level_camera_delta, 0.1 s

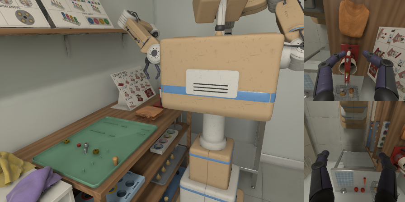R 388 189 1052, 0 100 0, -88 0 47, 126, tips 0 -74 146, 0 74 147. L -10 272 1290, -1 100 -1, -93 0 36, 41, tips 0 29 146, 0 -29 146. Base. Camera 518, -2 33 94, 100 5 0

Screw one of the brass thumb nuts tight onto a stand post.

R500500501t500500500 L500500501500500500499t500500500i500500500 B459506500
